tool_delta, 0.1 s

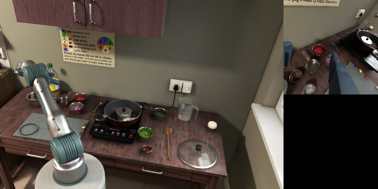R -543 888 1486, 72 57 40, 47 3 -88, 90. Base. Camera 1142, 3 54 84, 100 -5 0

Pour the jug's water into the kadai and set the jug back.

R515499531499497511500 B500500500
